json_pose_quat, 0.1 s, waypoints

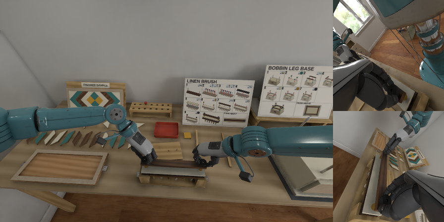R 389 -129 921, 0 0 -100, 42 91 0, 19, tips 15 30 124, 21 65 125, 3 64 125. L 391 107 924, 1 1 -100, 39 92 1, 19, tips 13 -28 124, 21 -64 125, 4 -61 124. Base. Camera 133 5 1425, 74 4 -67, 5 -100 0
{"right": {"position": [0.389, -0.129, 0.921], "rotation": [0.000, 0.214, 0.977, -0.001], "gripper": 0.019, "thumb": [0.015, 0.030, 0.124], "index": [0.021, 0.065, 0.125], "middle": [0.003, 0.064, 0.125]}, "left": {"position": [0.391, 0.107, 0.924], "rotation": [0.002, 0.200, 0.980, 0.004], "gripper": 0.019, "thumb": [0.013, -0.028, 0.124], "index": [0.021, -0.064, 0.125], "middle": [0.004, -0.061, 0.124]}, "base": [0.000, 0.000, 0.000]}

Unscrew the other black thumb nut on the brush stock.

{"right": {"position": [0.390, -0.129, 0.921], "rotation": [0.001, -0.004, 1.000, -0.004], "gripper": 0.004, "thumb": [0.017, 0.047, 0.119], "index": [0.021, 0.054, 0.122], "middle": [0.004, 0.059, 0.123]}, "left": {"position": [0.390, 0.106, 0.923], "rotation": [0.001, -0.023, 1.000, 0.004], "gripper": 0.005, "thumb": [0.018, -0.046, 0.119], "index": [0.020, -0.052, 0.121], "middle": [0.004, -0.058, 0.123]}, "base": [0.000, 0.001, -0.001]}
